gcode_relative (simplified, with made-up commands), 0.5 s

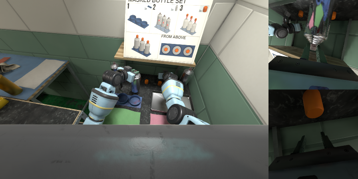R 723 -249 70, 84 2 -55, -2 100 0, 50. L 559 -6 233, 72 -55 -42, 61 79 1, 22. Base. Camera 84 0 638, 63 0 -78, 0 -100 0

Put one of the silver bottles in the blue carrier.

T2 G91 G1 X-58.5 Y79.0 Z1.4 A-0.4 B0.0 C7.2 S0.0
